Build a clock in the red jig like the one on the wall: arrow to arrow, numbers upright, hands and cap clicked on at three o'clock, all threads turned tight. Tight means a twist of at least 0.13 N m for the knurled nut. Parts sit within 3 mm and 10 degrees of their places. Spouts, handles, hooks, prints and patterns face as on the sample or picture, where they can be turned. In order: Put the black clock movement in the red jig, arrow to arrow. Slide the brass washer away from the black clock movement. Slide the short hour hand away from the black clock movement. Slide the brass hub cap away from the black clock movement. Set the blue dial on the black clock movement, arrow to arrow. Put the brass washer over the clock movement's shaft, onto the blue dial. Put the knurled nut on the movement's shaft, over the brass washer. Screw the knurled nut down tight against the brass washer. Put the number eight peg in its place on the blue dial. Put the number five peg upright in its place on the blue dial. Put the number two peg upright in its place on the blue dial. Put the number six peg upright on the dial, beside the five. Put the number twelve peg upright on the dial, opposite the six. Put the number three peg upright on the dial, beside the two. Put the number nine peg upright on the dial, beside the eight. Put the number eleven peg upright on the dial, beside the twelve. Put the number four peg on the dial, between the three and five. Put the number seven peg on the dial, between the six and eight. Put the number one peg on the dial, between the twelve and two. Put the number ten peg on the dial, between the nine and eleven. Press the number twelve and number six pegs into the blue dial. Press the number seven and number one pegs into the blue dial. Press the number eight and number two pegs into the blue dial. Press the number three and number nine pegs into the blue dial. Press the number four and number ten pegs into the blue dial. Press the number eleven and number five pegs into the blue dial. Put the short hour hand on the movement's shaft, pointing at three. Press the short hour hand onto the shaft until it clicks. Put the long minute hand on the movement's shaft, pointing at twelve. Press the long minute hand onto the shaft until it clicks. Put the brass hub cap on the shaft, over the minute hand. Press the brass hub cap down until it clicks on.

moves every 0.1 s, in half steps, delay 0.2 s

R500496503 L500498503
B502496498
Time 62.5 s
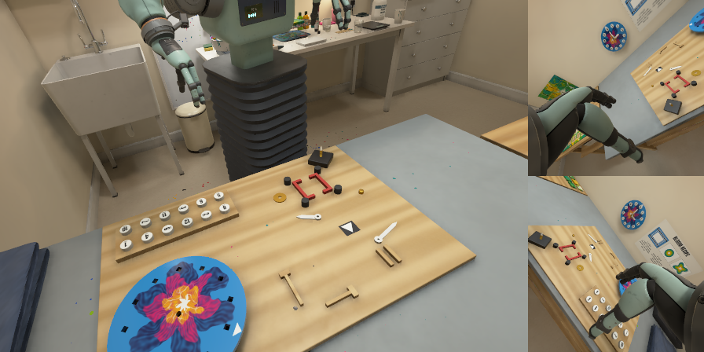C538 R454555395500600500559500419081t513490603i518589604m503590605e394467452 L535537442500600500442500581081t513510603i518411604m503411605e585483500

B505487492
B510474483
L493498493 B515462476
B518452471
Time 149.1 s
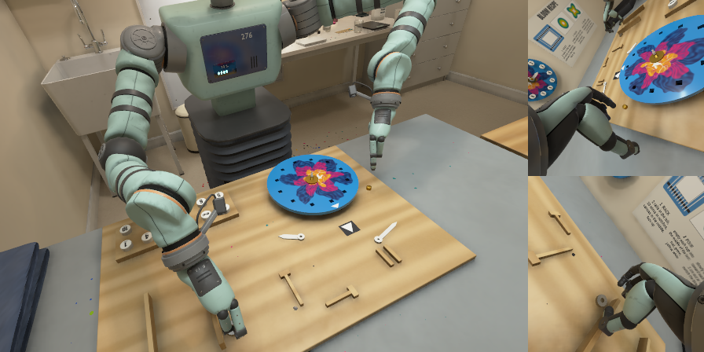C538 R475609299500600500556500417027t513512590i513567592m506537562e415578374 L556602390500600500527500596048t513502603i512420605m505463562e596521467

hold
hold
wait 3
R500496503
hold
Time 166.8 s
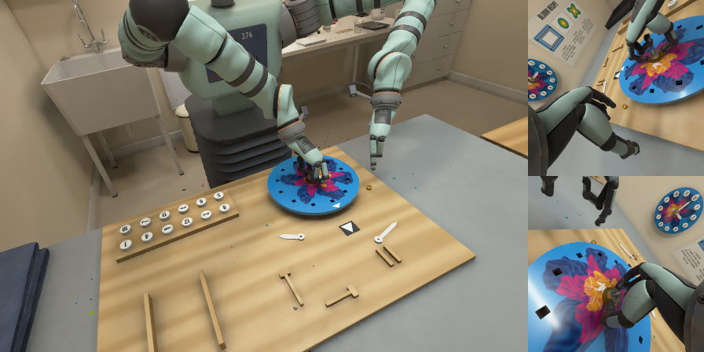C538 R518609380500600500575500434017t514518591i514559592m505537554e452513375 L556602390500600500527500596048t513502603i512420605m505463562e596521467

R501498501501388499500m500500505
R501496501501388499500m500500504
R501494501501388499500m500500503e542490524 Le500500494
R500494503500388500500m500500502
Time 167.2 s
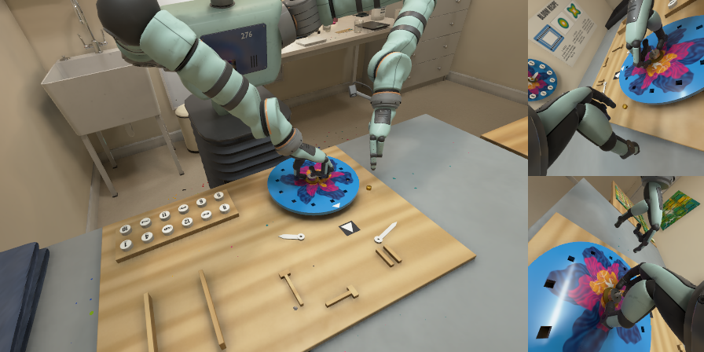C538 R519610381500600499599500512016t514519591i514559592m505537560e448510375 L556602390500600500527500596048t513502603i512420605m505463562e596521467

R496496501501390501500
R499494501500390500500e537558501
R497498503500390500500
R496498501499390501500e550574516 Le500506497
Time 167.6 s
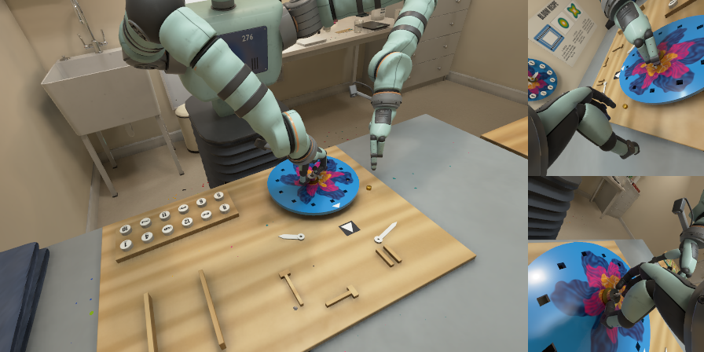C538 R519609381501600500565500576016t514519591i514559592m505537562e455512377 L556602390500600500527500596048t513502603i512420605m505463562e596521467

R496498504499398501500e549576517
R497496503500438503500
hold
R497496503500496500500
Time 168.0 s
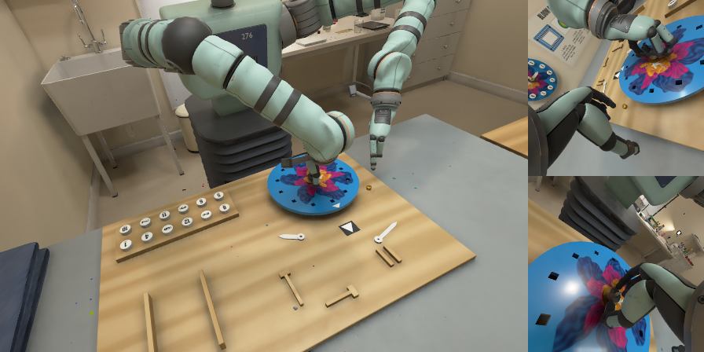C538 R519609381500600500491500600016t514519591i514559592m505537562e465528380 L556602390500600500527500596048t513502603i512420605m505463562e596521467

hold
hold
R497498503500504500500t500503500i500497500
R497498503500506500500t501505500i501494500
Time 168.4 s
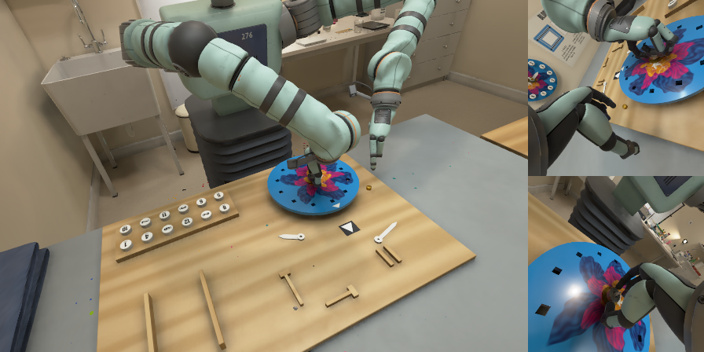C538 R519609381500600500489500599016t514519591i514559592m505537562e466529381 L556602390500600500528500596048t513502603i512420605m505463562e596521467

R496496501499512499500
R496496501499526499500
R497498500500560500500t500500499i500498499
R497498500500592500500t500503498i500496497m500500498
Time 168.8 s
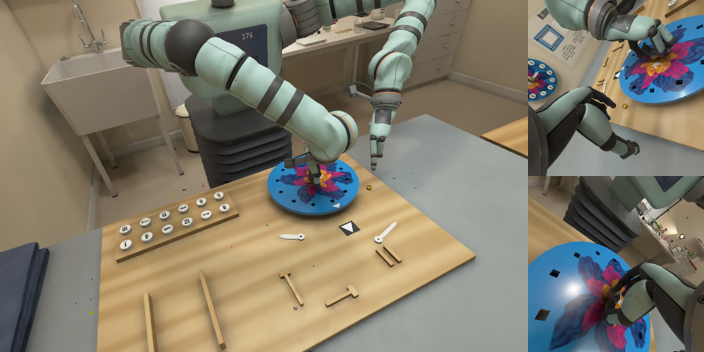C538 R519609381500600500501500600010t514523591i515554592m505537562e463527379 L556602390500600500527500596048t513502603i512420605m505463562e596521467

R497496500501608499500t500506497i501493496m500500497
R497496500501612499500t501506498i501494497
R497494500500612500500t501508498i501493498m500500497
R496494501500612500500t502507498
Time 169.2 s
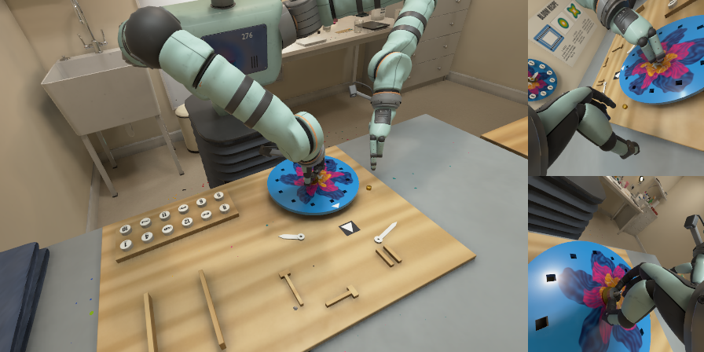C538 R519610381500600500562500579009t513523590i515553591m505537560e453521374 L556602390500600500528500596048t513502603i512420605m505463562e596521467

R497496503500612497500t502508497m500500497
R497496503499612499500i501493497
R497496503500612500500
R497498503500612500500m500500498
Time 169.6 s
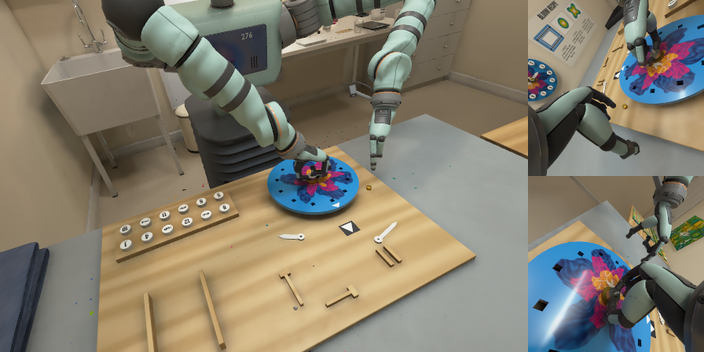C538 R519609380500600500600500495008t513524591i515552592m505537557e450508377 L556602390500600500527500596048t513502603i512420605m505463562e596521467

R499498501497612500500e556500536
R499498501497612500500e539522515
R497500503500612503500m500501498
R497500503500612503500e560520540
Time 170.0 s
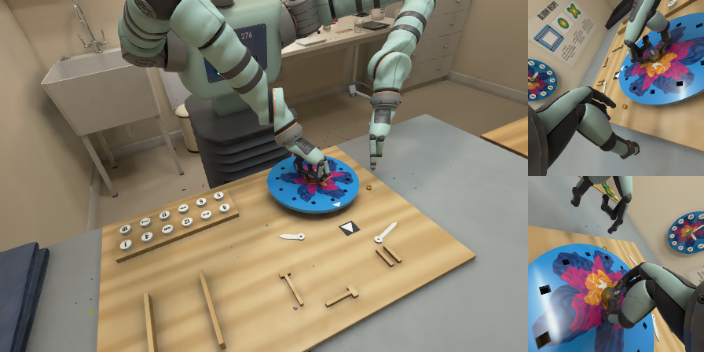C538 R518609380501600500563499422008t513524590i515552591m505537555e460507383 L556602390500600500527500596048t513502603i512420605m505463562e596521467

R498496504499610501500e549538525
R498498504499604501500e543542522
R500498503500566500500
R500498503
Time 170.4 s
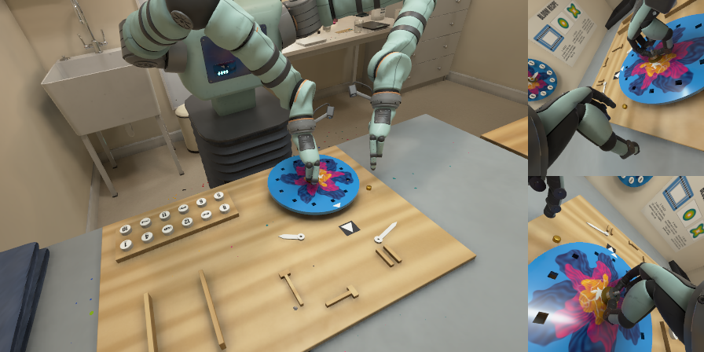C538 R517609381500600500486500401008t513524590i515552592m505538553e470513390 L556602390500600500527500596048t513502603i512420605m505463562e596521467

hold
hold
hold
R501496501500498500500t502504498i501496498
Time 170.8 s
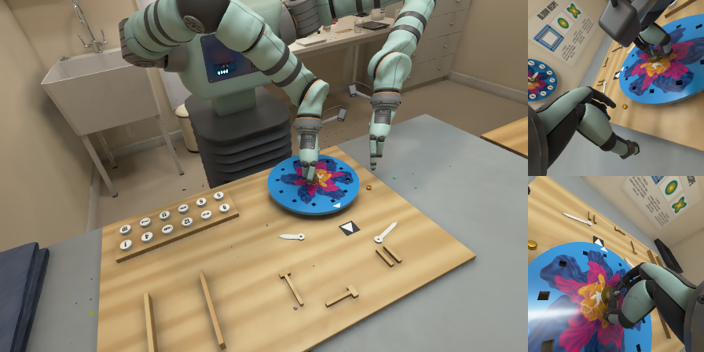C538 R517609381501600500476500403008t513524590i515553592m505538553e472513391 L556602390500600500527500596048t513502603i512420605m505463562e596521467

R501496501500494500500t500501500i500499500
R501496501500486500500t500499500i500501500
R500496500500474500500t500498500i500501500
R499496499500440500500t500497499i500501499
R500496497500408500500t500497499i500502499
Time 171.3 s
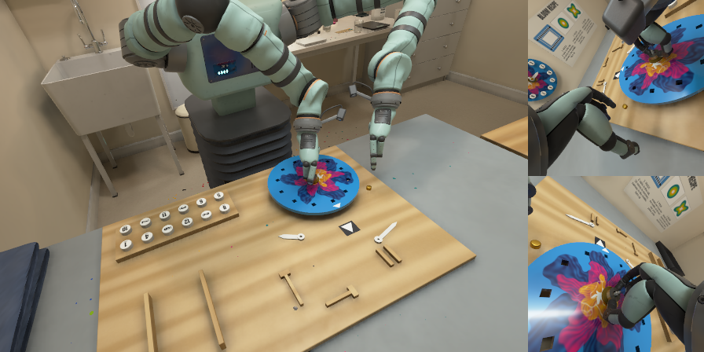C538 R518609381500600500481500402010t513524591i514554592m505538553e471513390 L556602390500600500527500596048t513502603i512420605m505463562e596521467

R499498499500392500500t500495501i499505500m500499503
R499498501500388500500t500496500m500500505e418514440
R499498501501388499500t501498500m500500505
R499498501501388499500t501501500m500500505e429506463
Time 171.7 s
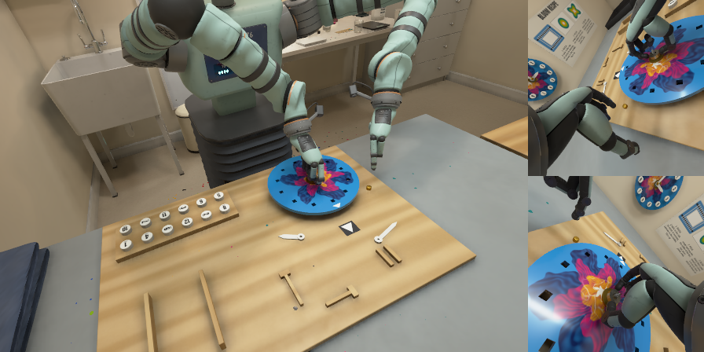C538 R518609380500600500540500409015t513520590i514557592m505537554e460513380 L556602390500600500527500596048t513502603i512420605m505463562e596521467

R499496501500388500500m500499504
R501496501500388500500m500499503
R501496501501388499500m500500502
R501496501501388499500
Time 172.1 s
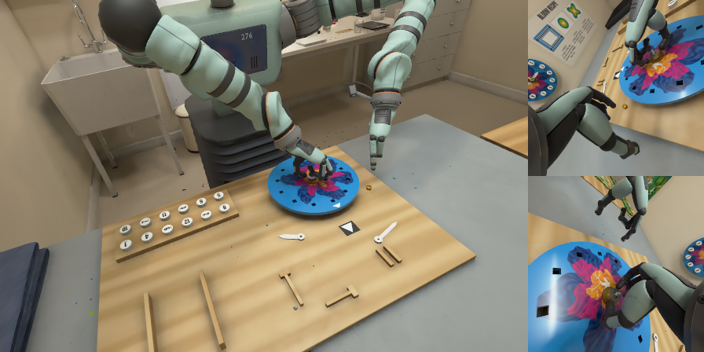C538 R518609380499600499598501480017t514519591i514560592m505537561e446512373 L556602390500600500527500596048t513502603i512420605m505463562e596521467

R501496501501388499500
R500496503501388499500e537544504
R497496503500390500500e524566491
R494498500499390501500e531574498
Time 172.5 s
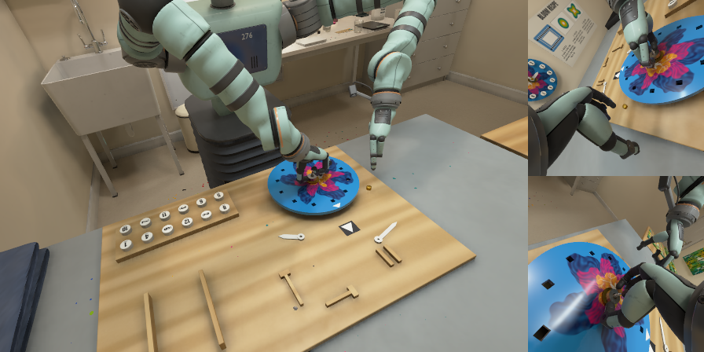C538 R519609381501600500579499561017t514519591i514560592m505537562e456512378 L556602390500600500527500596048t513502603i512420605m505463562e596521467

R494498503499390501500
R496498504499398501500e555570523
R498496504500436503500
hold
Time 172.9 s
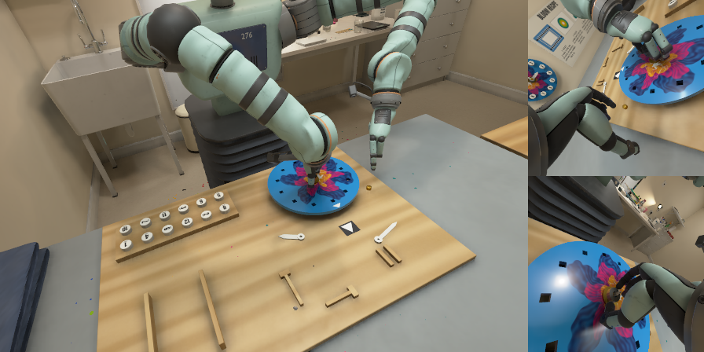C538 R519609381501600500518500598017t514519591i514560592m505537562e462523379 L556602390500600500528500596048t513502603i512420605m505463562e596521467

R496496504500496500500
hold
hold
R499498501500504500500t500503500i500497500e495512494
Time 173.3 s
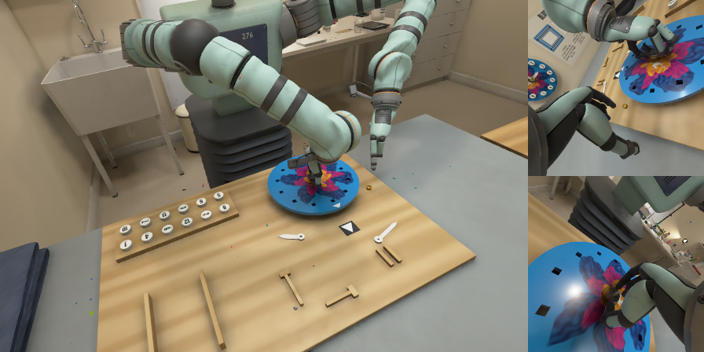C538 R519609381500600500489500599017t514519591i514560592m505537562e466528381 L556602390500600500528500596048t513502603i512420605m505463562e596521467

R499498501500506500500t501505500i501495500e490516490
R496498501500512500500i501495500e485510487
R496496501500526500500i501495500
R496498501500560500500t500501500
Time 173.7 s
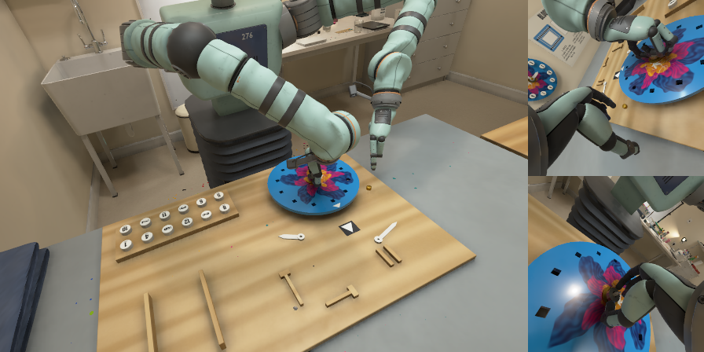C538 R519609381500600500493500600012t514522591i514556592m505537562e464529379 L556602390500600500527500596048t513502603i512420605m505463562e596521467

R497498500499594499500t500500499i500498499
R497496500499608499500t500503498i500496497m500500498
R497494500501612499500t501506497i501493496m500500497
R497496500501612499500i501494497
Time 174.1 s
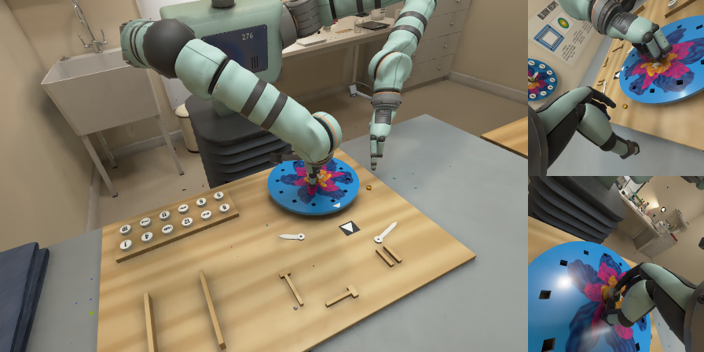C538 R519609381500600499544501590010t514522591i515554592m505537562e452523373 L556602390500600500527500596048t513502603i512420605m505463562e596521467

R497496500501612499500t501508497i501493497m500500497
R499494501500612497500i501493498
R497494503499612499500m500500497
R496496501499612501500e557460548
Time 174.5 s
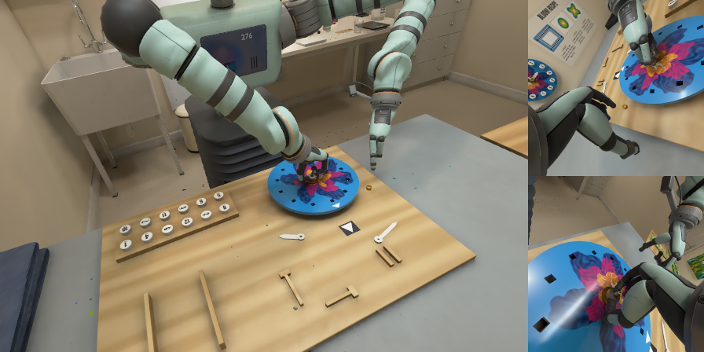C538 R519609380500600501596500527009t514523590i515553591m505537558e448510375 L556602390500600500527500596048t513502603i512420605m505463562e596521467

R497498500500612500500
R497498500499612499500t502507497m500500498e546502528
R496498501499612501500e541524517
R496500501500612503500
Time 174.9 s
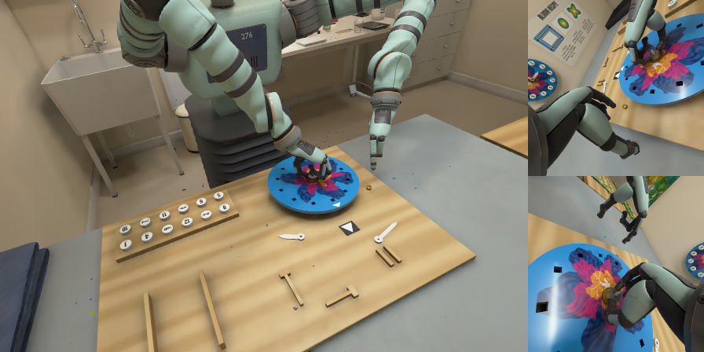C538 R519609380502600501584499445008t513524590i515552592m505537556e458505383 L556602390500600500528500596048t513502603i512420605m505463562e596521467

R497498503500610503500m500501498e560526537
R498496504499610501500e550538527
R498498504499604501500
R498498504501566501500
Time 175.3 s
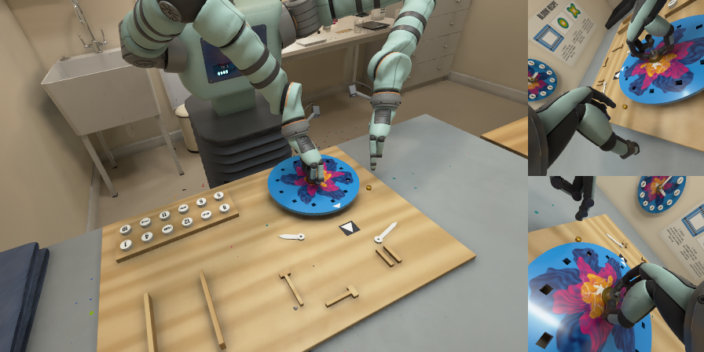C538 R518609380501600500515500401009t514524590i515553592m505537554e469510389 L556602390500600500527500596048t513502603i512420605m505463562e596521467

hold
hold
hold
R499496501500498500500t501505498i501494497
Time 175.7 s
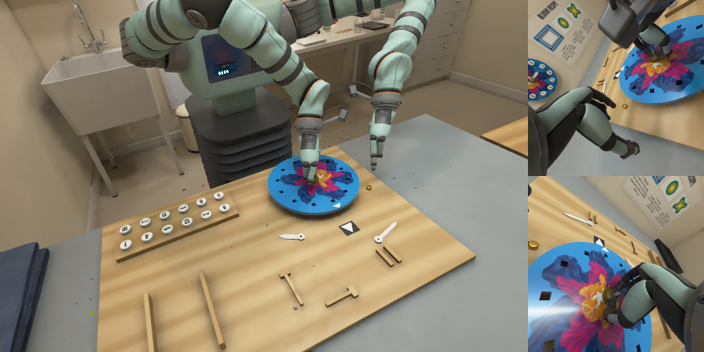C538 R518609381500600500476500403009t514524590i515553592m505538553e473512392 L556602390500600500527500596048t513502603i512420605m505463562e596521467

R499498501500494500500t500502499i500498499
R499498501500488500500t500499500i500501500
R500496500500474500500t500498500i500501500
R499498499500440500500t500497500i500501500
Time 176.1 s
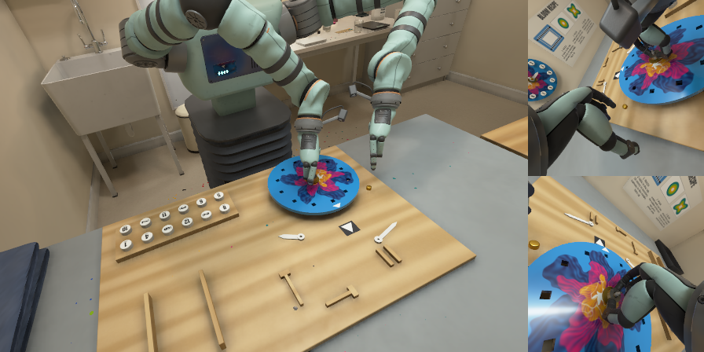C538 R518610381500600500478500402009t514524590i515553592m505538553e473512392 L556602390500600500527500596048t513502603i512420605m505463562e596521467

R499498499500408500500t500497500i500502499
R497498500500394500500t499495500i499506499m500500501
R497498500500388497500i499505499m500499504
R499496501500388497500t500499500i500503500m500498506
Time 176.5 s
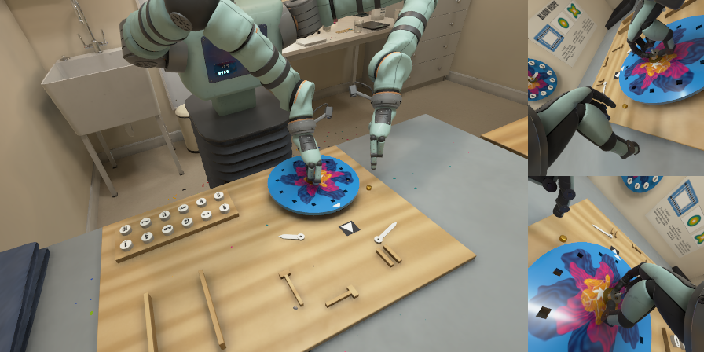C538 R518610380500600500521500402013t514521591i514555592m505538553e466511386 L556602390500600500527500596048t513502603i512420605m505463562e596521467

R500496500500388500500m500499506e429510460
R500498500500388500500m500500505e457490483
R500498503501388499500
R500496503501390499500m500500502
